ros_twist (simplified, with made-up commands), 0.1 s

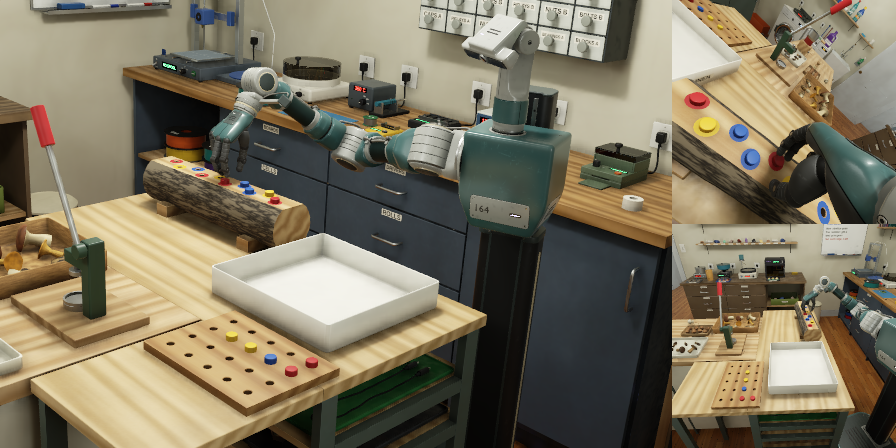R 194 -625 153, -2 0 -100, 98 -19 -1, 35, tips 15 22 125, 24 71 126, 7 71 125, -10 41 64, -22 39 58. Base. Camera 1965 556 800, -84 -42 -34, -47 88 6

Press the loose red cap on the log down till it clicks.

twist: {linear: {x: -0.003, y: 0.000, z: 0.002}, angular: {x: 0.00, y: 0.00, z: 0.00}}
gripper: {position: 0.035}
thumb: {thumb_x: 0.000, thumb_y: 0.000, thumb_z: 0.000}
index: {index_x: 0.000, index_y: 0.000, index_z: 0.000}
middle: {middle_x: 0.000, middle_y: 0.000, middle_z: 0.000}
ring: {ring_x: 0.000, ring_y: 0.000, ring_z: 0.000}
little: {little_x: 0.000, little_y: 0.000, little_z: 0.000}
cmd_vel: {linear: {x: 0.000, y: 0.000}, angular: {z: 0.00}}
